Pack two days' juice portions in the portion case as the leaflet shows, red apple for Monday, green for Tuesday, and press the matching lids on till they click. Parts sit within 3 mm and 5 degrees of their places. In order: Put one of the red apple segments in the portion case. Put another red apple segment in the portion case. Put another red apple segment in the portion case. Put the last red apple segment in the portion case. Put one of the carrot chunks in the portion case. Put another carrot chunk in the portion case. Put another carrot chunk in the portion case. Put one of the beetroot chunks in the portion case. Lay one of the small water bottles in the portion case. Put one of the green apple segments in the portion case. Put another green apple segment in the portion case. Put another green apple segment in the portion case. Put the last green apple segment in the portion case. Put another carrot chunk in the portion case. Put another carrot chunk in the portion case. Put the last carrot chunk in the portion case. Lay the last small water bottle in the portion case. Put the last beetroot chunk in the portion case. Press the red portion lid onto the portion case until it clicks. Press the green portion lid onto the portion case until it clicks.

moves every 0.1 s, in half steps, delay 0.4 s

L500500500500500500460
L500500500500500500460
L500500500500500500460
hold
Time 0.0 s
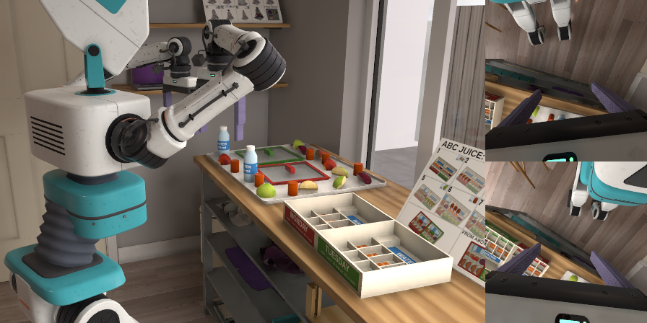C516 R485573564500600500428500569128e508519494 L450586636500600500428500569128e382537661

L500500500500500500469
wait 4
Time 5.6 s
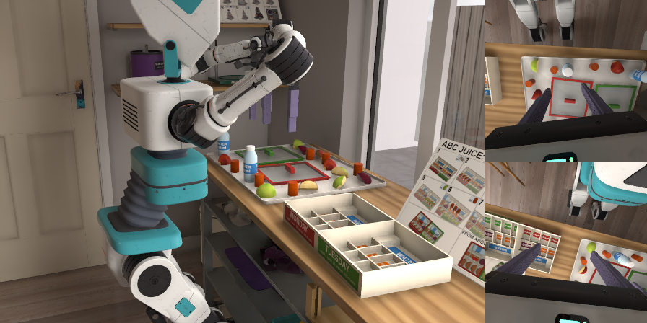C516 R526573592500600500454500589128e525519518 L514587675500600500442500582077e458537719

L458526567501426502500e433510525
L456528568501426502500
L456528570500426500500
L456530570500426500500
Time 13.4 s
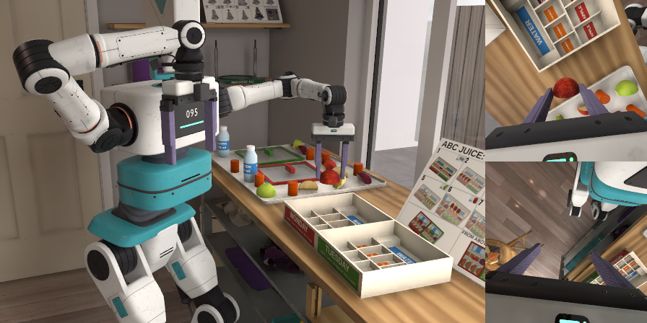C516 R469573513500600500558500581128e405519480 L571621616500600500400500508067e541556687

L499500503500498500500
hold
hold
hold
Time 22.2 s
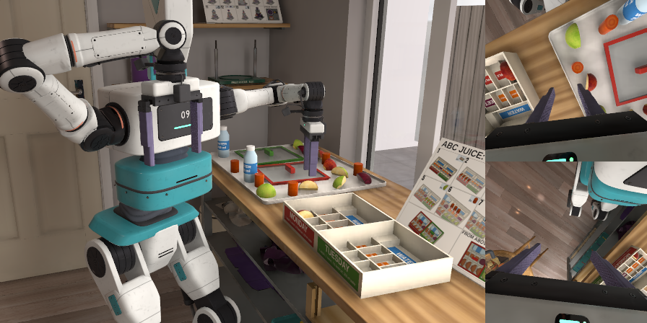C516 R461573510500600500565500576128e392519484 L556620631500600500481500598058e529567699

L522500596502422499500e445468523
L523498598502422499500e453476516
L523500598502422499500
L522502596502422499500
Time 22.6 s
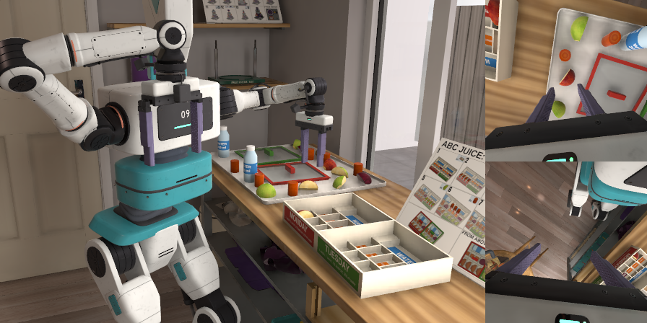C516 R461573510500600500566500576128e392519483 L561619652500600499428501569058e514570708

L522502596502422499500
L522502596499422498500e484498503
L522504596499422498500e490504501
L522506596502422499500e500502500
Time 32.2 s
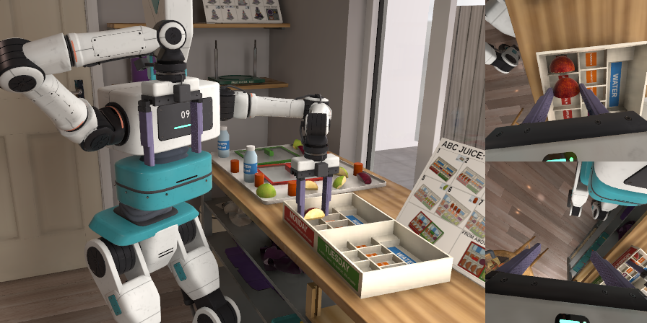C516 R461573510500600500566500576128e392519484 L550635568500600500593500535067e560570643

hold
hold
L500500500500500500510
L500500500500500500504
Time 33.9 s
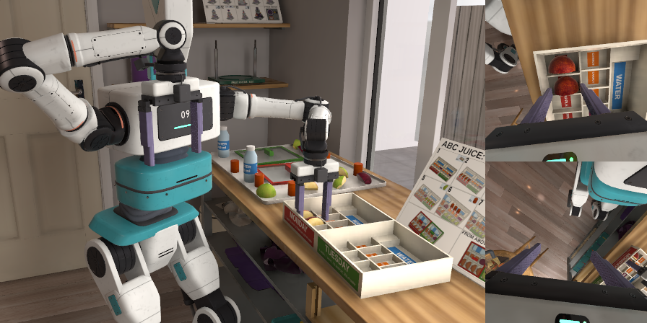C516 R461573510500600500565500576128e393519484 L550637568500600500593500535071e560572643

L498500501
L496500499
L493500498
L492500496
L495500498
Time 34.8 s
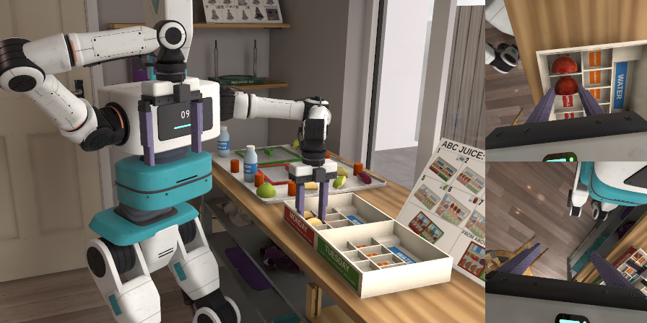C516 R461573510500600500565500576128e393519484 L549637568500600500593500536058e560572642

L500444500
L501452502
L503470508501494502500
L507482525501482502500
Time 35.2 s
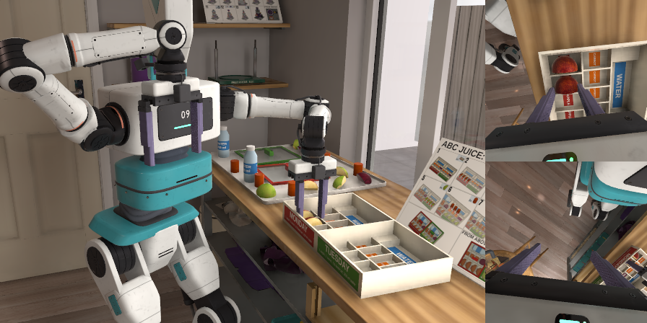C516 R461573510500600500565500576128e393519484 L549634568500600500593500535058e560571642

L514486546500468500500
L519488568500452500500
L522488583500438500500
L524490593500432500500
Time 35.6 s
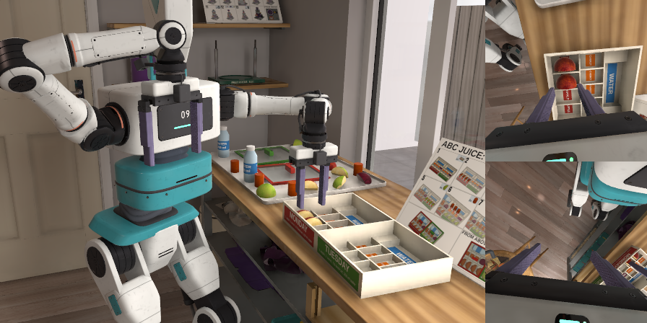C516 R461573510500600500565500576128e392519484 L549625568500600500593500537058e560567642

L524490595501432502500
L524492595501432502500
L526492595502432499500
L526494595502432499500
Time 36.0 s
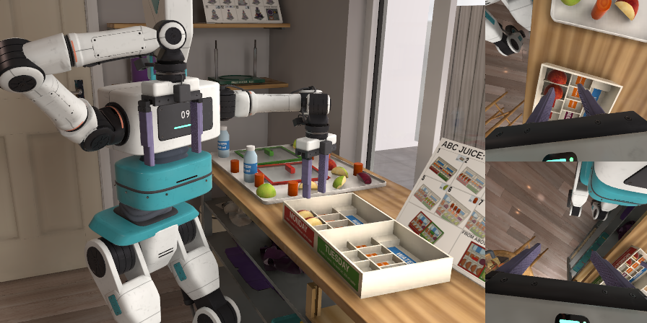C516 R461573510500600500565500576128e392519484 L554622585500600499570500572058e558566657

L524496595501432502500
L525496597501432502500
L527496597502430499500
L526498595502430499500
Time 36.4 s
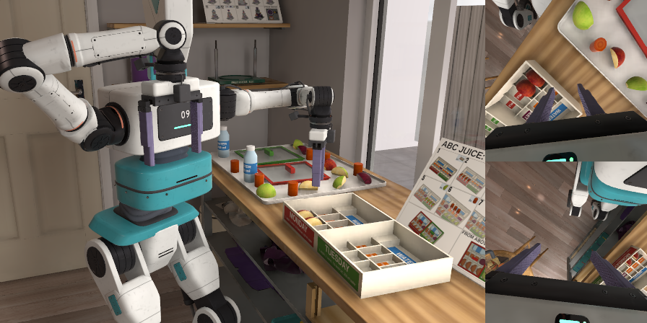C516 R461573510500600500565500576128e392519484 L559620606500600499524501597058e549565678

L526498595500432500500e441498550
L524500595500432500500e442500541
L524500595502432499500e448498533
L524502595502432499500e452498527
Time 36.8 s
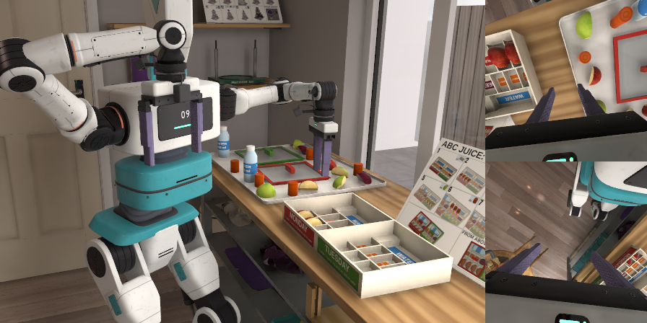C516 R461573510500600500566500576128e392519484 L565619628500600499470501595058e535563694

L525502597500432500500e453500524
L527502597500432500500e462498517
L526504595502432499500e467498515
L524506595502432499500
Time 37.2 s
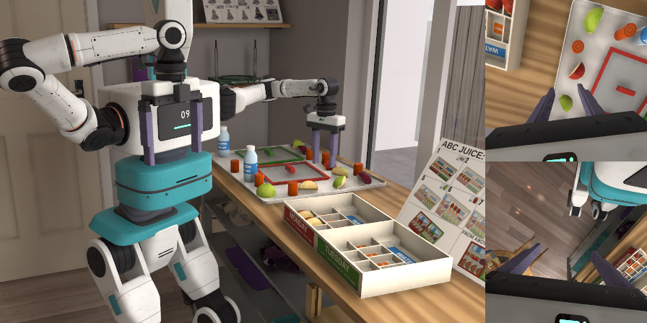C516 R461573510500600500565500576128e392519484 L570619646500600499430501572058e522562704

L524506595500432500500
L526508595502432499500
L526508595502432499500
L524510595502432499500e496504501
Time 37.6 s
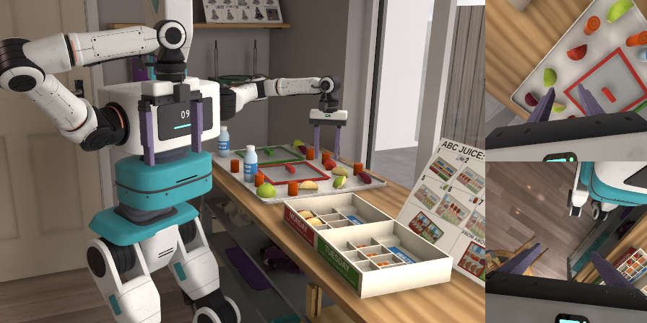C516 R461573510500600500565500576128e392519484 L577620670500600499402500520058e513562708

L525512593502434499500e506508498
L525518585502440499500
L521524573502448499500
L513526550501464497500
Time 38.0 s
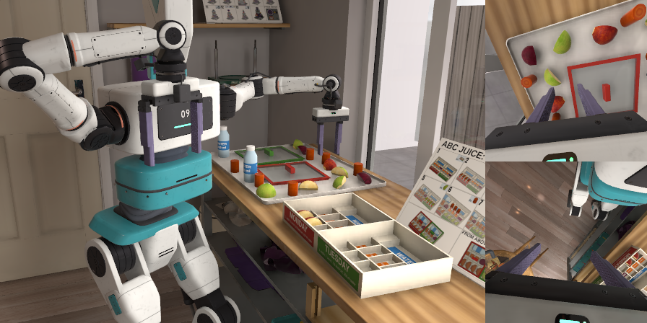C516 R461573510500600500566500576128e392518483 L582622692500600500406500467058e510561710

L508524529501480497500
L504516511502490499500
L503508501
hold
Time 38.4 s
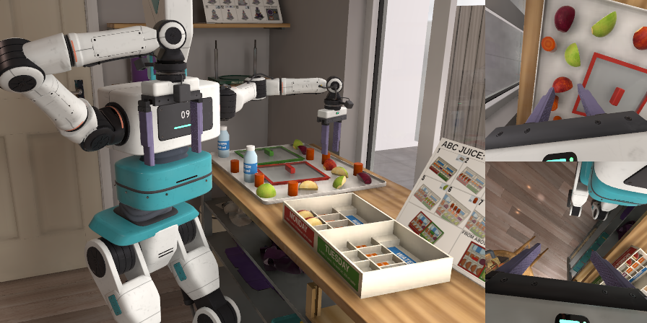C516 R461573510500600500565500576128e392519484 L587626709500600500429500430058e512562709

hold
hold
L500504500500500500519
L501508502
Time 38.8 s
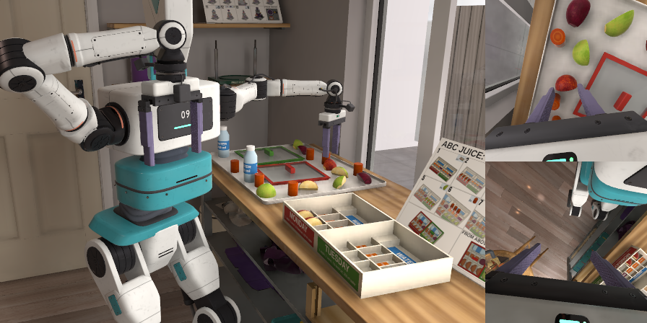C516 R461573510500600500565500576128e392519484 L588629712500600500434500425058e513562708

L501512502
L500516500498502501500
L500524500
L500532500500500500500
L500532500
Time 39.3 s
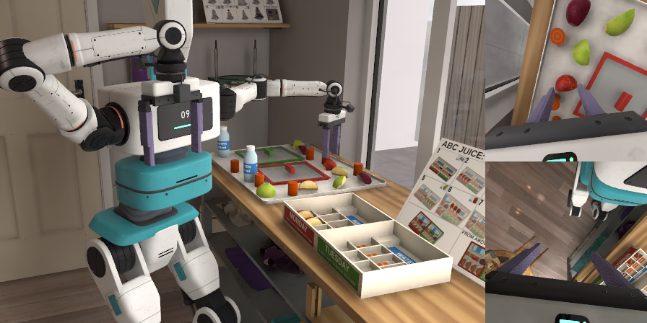C516 R461573510500600500565500576128e393519484 L588630712500600500434501425058e513562708

L500528500
L500518500
L502510499
hold
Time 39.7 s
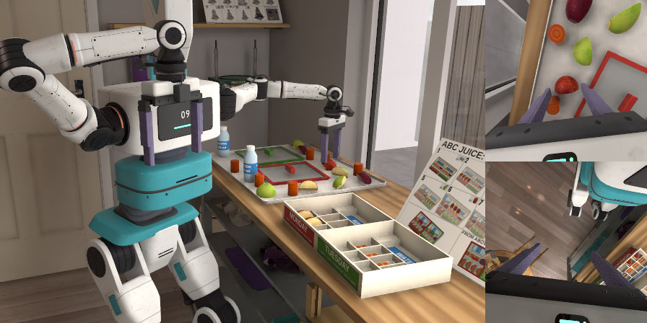C516 R461573510500600500565500576128e393519484 L588635712500600500433500425077e513562708

L500502500
hold
hold
L500498500500500500487
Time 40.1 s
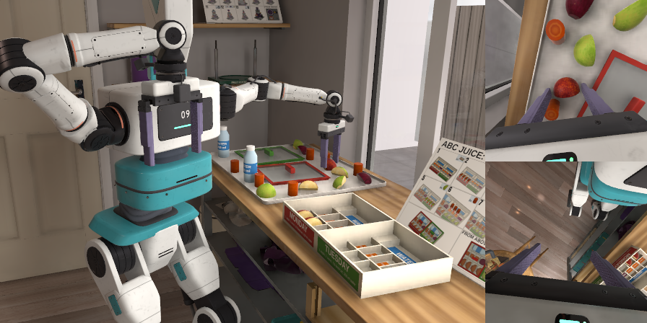C516 R461573510500600500565500576128e392519484 L588640712500600500433500425077e514562708

hold
L500500500
hold
hold
hold
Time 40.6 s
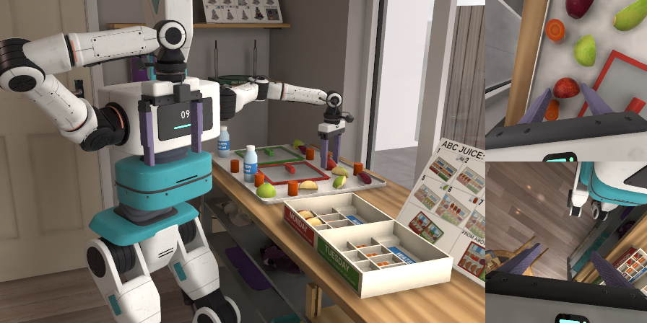C516 R461573510500600500565500576128e392519484 L588640712500600500433500425076e514562708

L500492500
L500480500e494504502
L499452498500502500500e496502501
L499428490500506500500e496494501
L493420473500518500500e492494503
L490426453500532500500
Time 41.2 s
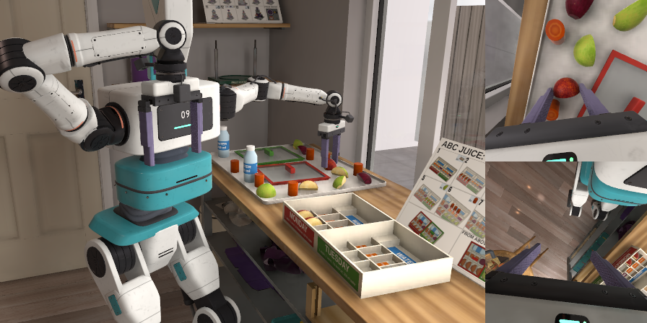C516 R461573510500600500565500576128e392519484 L588639712500600500433500425067e513562708

L486448429501546502500
L482472409499560503500
L480486399498566501500
L479490395498568501500e508506497
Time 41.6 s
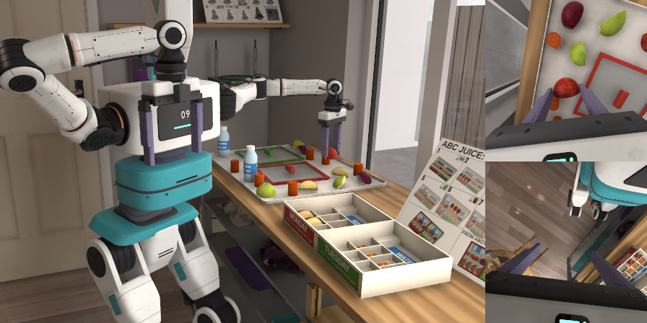C516 R461573510500600500565500576128e393519484 L587625709501600500428500430067e512562709

L478492393499570503500e515510495
L479494395499570503500
L480494397498568501500
L480494397498568501500
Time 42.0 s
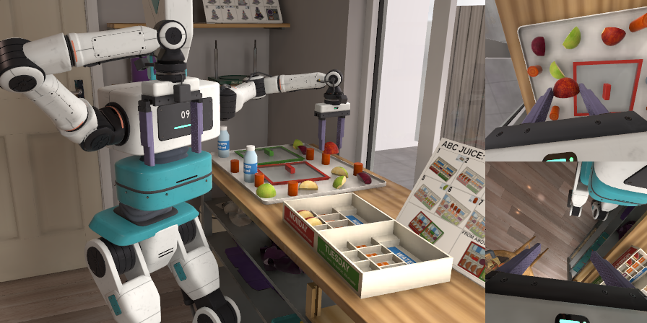C516 R461573510500600500565500576128e393519484 L584618693500600500408500460067e511561709

L479496395498568501500
L479498395500568500500
L479498395500568500500
L480498397499568503500
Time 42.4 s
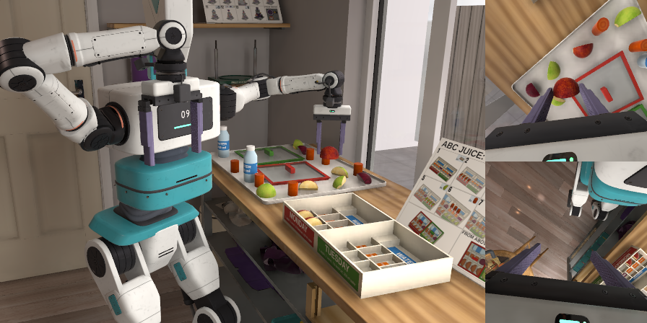C516 R461573510500600500565500576128e393519484 L579616670500600500401500513067e516562707

L480500397499568503500
L479500395498568501500
L479500395499568498500
L480502397500568500500
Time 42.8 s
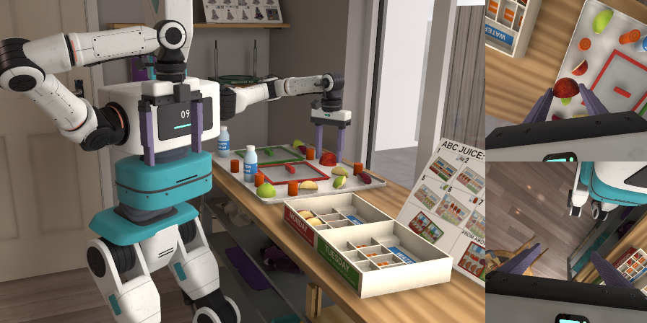C516 R461573510500600500565500576128e393519484 L574615644501600501426500567067e527562701

L480502397498568501500e559504427
L480504397498568501500e554500422
L480504397498568501500e551502413
L479506395500568500500e545504409
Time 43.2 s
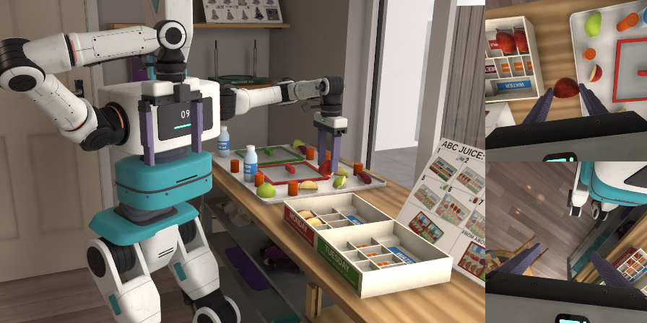C516 R461573510500600500565500576128e393519484 L569615621500600501470500595067e541563688

L479506395499568498500e537502405
L480508397497568499500
L480510397498568501500
L480512397498568501500
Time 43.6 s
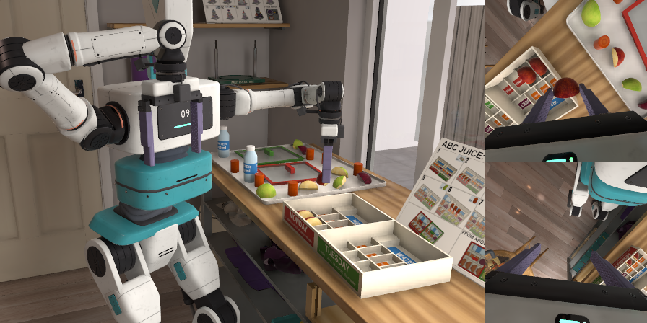C516 R461573510500600500566500576128e393519483 L564616598499600500523500597067e553564670

L482516405497562499500
L485518419497554499500
L488520445500538500500
L493518468500522500500
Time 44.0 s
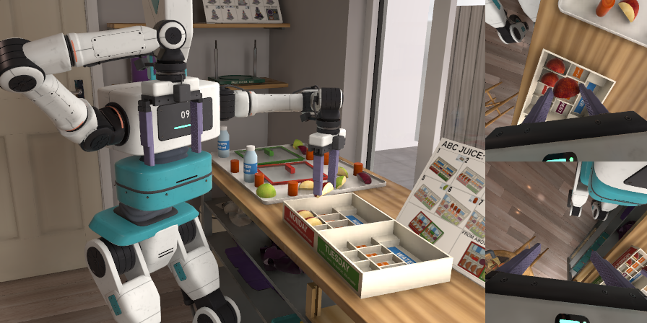C516 R461573510500600500565500576128e393519484 L559618575500600501569500572067e560565648

L497512486497510499500
hold
L500500500
L502500499
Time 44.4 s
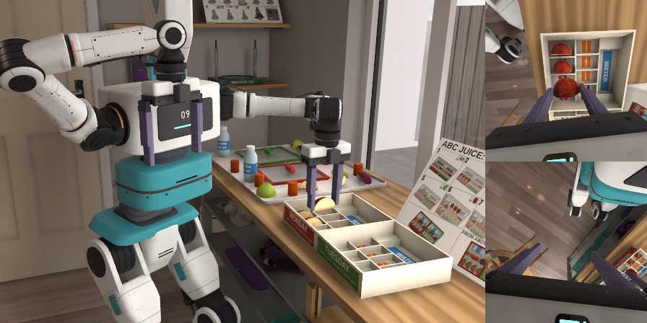C516 R461573510500600500565500576128e393519484 L555622557500600501592500539067e560567630

hold
hold
L500512500
L498526501501500502500
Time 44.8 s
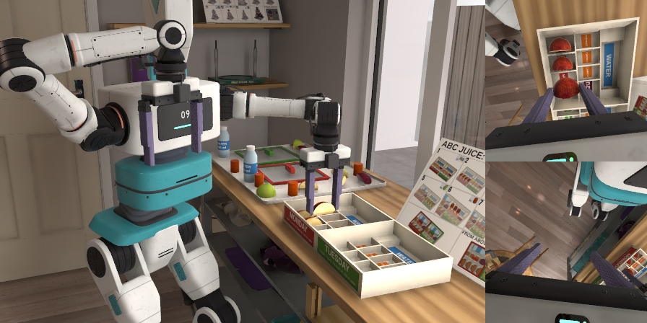C516 R461573510500600500565500576128e392519484 L555623555500600500594500535067e560567629

L498542501
L500552500
L500550500
L497540499
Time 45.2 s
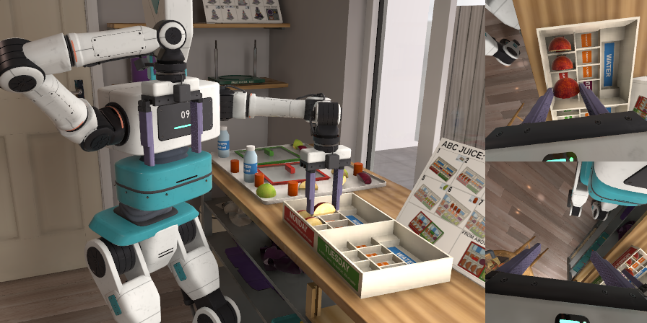C516 R461573510500600500565500576128e393519484 L555624555500600500594500535067e560568629

L497526499
L500516500
L500506500
hold
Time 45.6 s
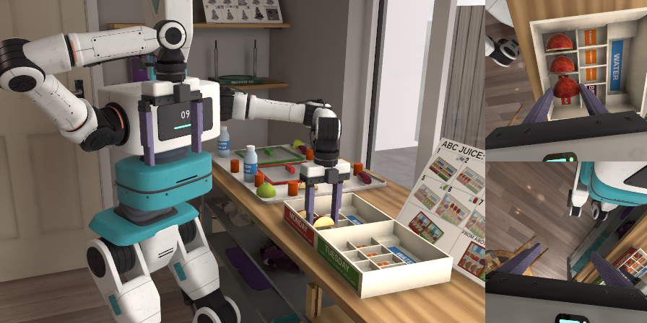C516 R461573510500600500565500576128e392519484 L555635555499600500594501535067e560572630

hold
L500500500500500500510
L500500500500500500504
L500496500
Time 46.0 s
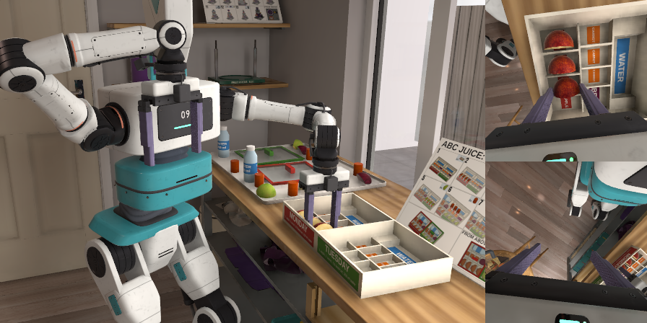C516 R461573510500600500565500576128e392519484 L555639555499600500594500535067e560574630

L500490500
L500488500
hold
hold
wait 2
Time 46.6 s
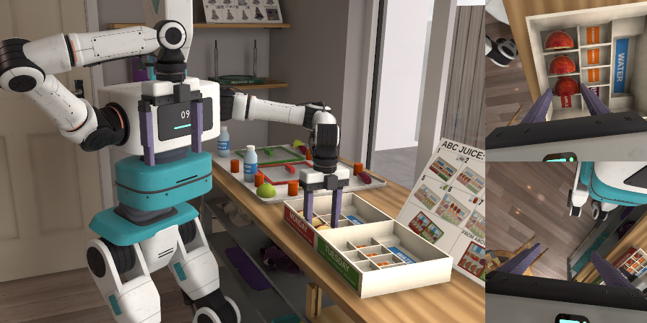C516 R461573510500600500565500576128e393519484 L555637555499600500594501535071e560574630

hold
L500500500500500500487
hold
hold
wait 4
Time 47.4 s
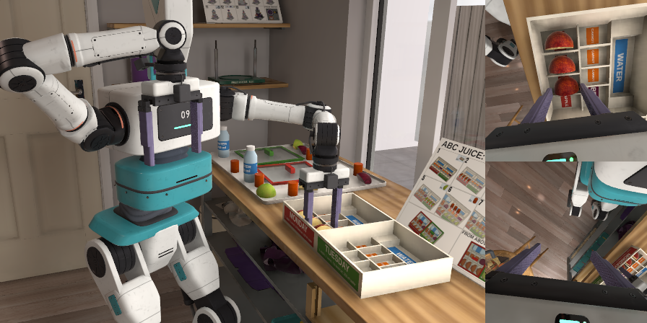C516 R461573510500600500565500576128e393519484 L555637555499600500594501535060e560574630

L497500499
L495500498
L492500496
L493500498
L496502499
L498496501
L498486501
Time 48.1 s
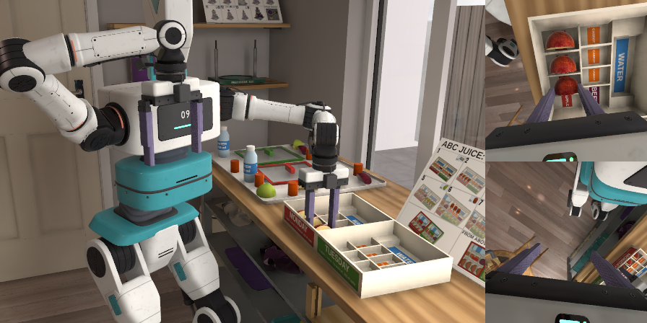C516 R461573510500600500565500576128e393519484 L554637555500600500594500535058e560574630

L500470500
L500450500
L501446502500498500500
L499462504500494500500
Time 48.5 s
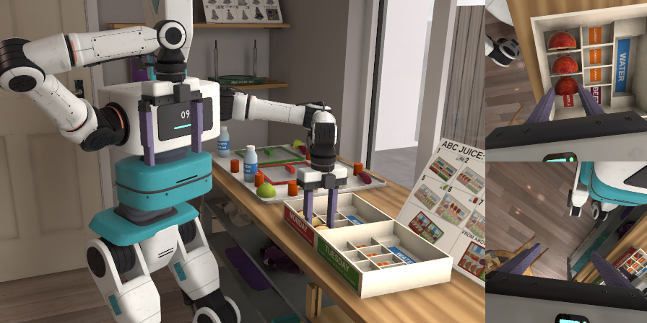C516 R461573510500600500565500576128e392519484 L553636554499600500594500535058e560574629

L500478519502484499500
L502484535500470500500
L504488556500456500500
L504490573500442500500e499492572
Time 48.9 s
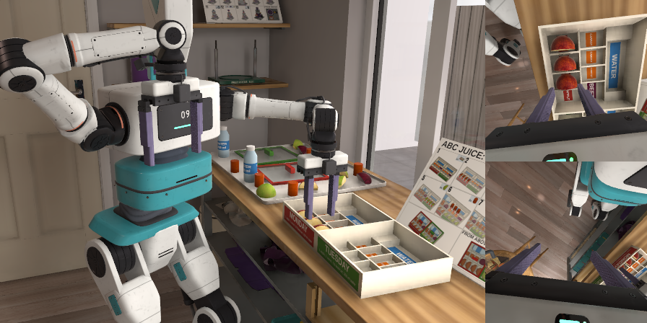C516 R461573510500600500565500576128e393519484 L553627555500600500593500536058e560570629

L505492583501432502500e495490584
L504492587501430502500
L504494587503430501500
L504496585503428501500
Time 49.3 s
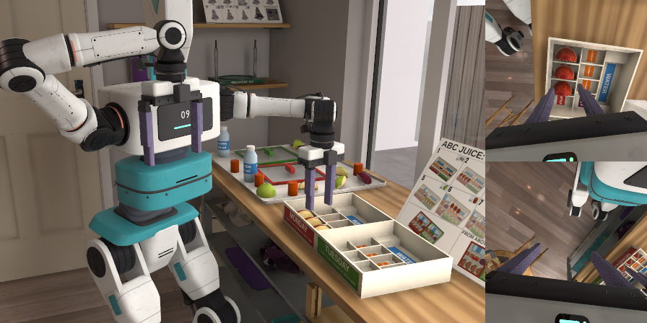C516 R461573510500600500565500576128e392519484 L554623564500600500580500560058e561568636

L504496585500428500500
L504498587500430500500
L504500587501430502500
L504500585501428502500
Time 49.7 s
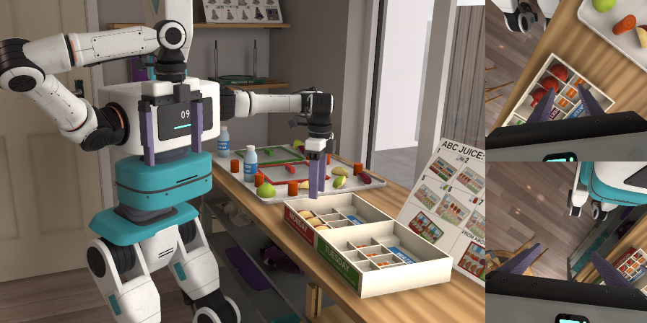C516 R461573510500600500566500576128e392519484 L555622584500600500537500593058e558567655

L504500585503428501500
L504502587503430501500
L504504587500430500500
L504506587500430500500
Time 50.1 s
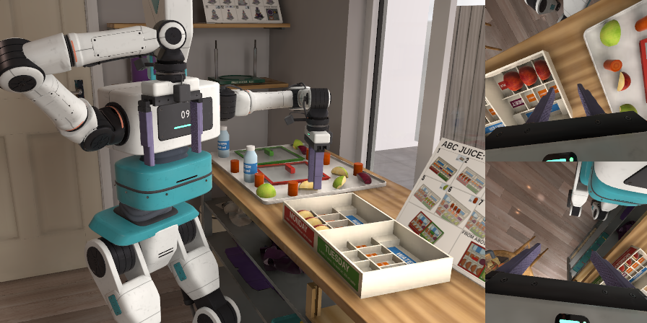C516 R461573510500600500565500576128e392519484 L556621603500600499483501599058e551566675

L504506587503430501500
L504508585503430501500e430494554
L504514581500434500500e430494543
L504520573500442500500e438494534
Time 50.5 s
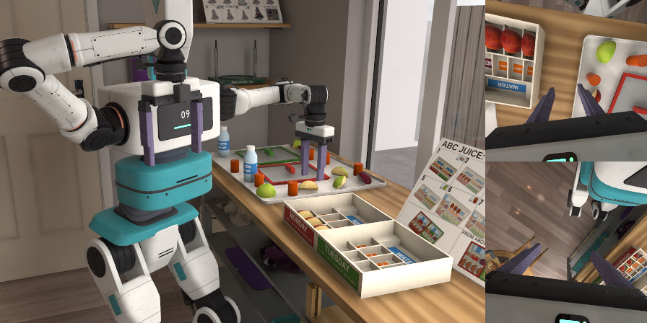C516 R461573510500600500565500576128e392519484 L557622622500600499434501575058e537563692

L502524556502454499500
L503524535502472499500
L501520516500486500500
L500512506
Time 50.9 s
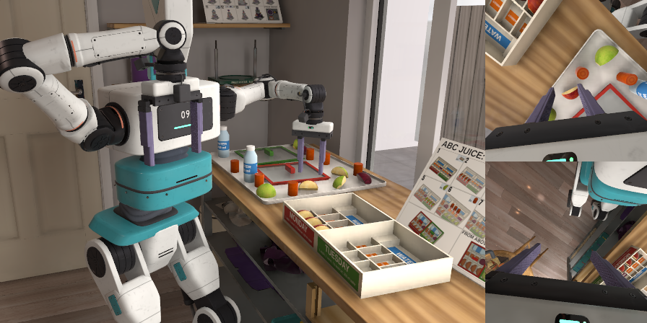C516 R461573510500600500565500576128e392519484 L558624641499600499405500532058e521561704

hold
hold
hold
L501504502502496499519
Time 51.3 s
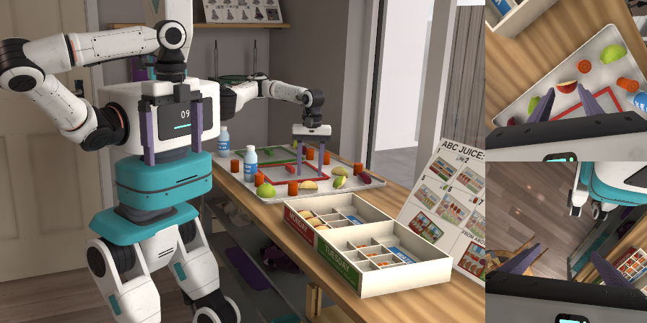C516 R461573510500600500565500576128e392519484 L558629647499600499401500513058e514560708

L499508504502492499500
L499512504500492500500
L499514503500494500500
L499524503
L500532500
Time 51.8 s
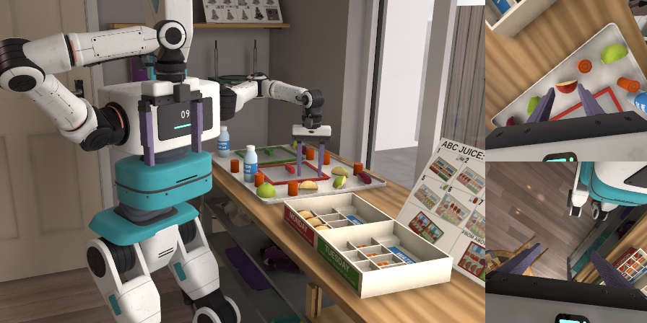C516 R461573510500600500565500576128e392519484 L558630648500600500401500512058e514560708

L500532500
L500528500
L500518500
L500510500
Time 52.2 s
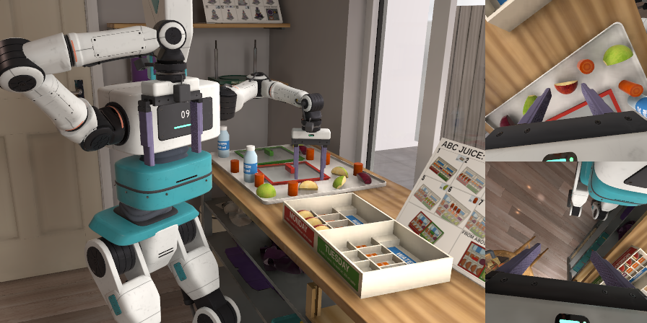C516 R461573510500600500565500576128e392519484 L558632648500600500400500507077e513559708

hold
hold
hold
L500500500500498500486
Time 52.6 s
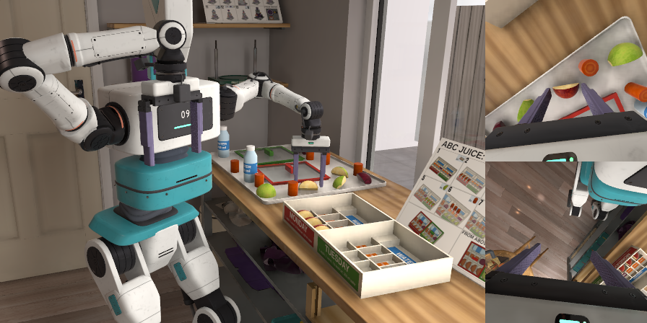C516 R461573510500600500565500576128e392519484 L558639648500600500400500507077e514559708

hold
hold
hold
hold
hold
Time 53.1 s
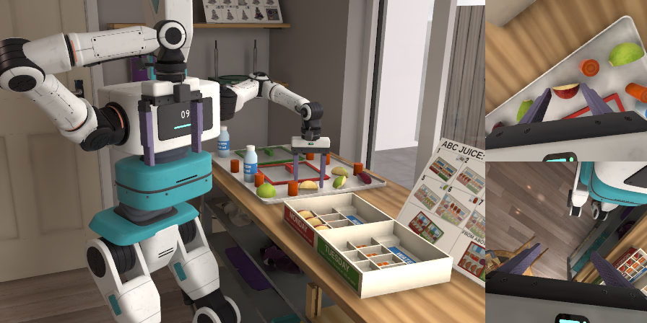C516 R461573510500600500565500576128e392519484 L558640648500600500400500507077e514559708

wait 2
L500492500
L500480500
L499456498
L500434494e500508500
L500422477500498500500e518512492
